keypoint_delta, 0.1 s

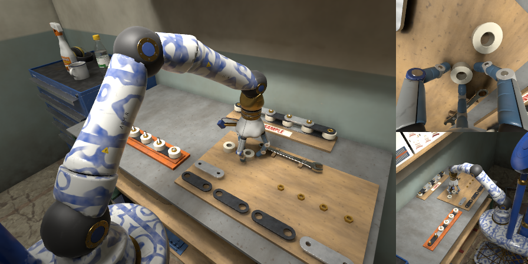R 136 512 584, 0 100 0, 63 0 78, 52, tips 0 -34 146, 29 17 146, -29 17 147. Base. Camera 542, -4 58 82, 100 7 0

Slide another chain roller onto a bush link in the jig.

R500503499497501497503500504t500500500i500500500m500500500 B500500500
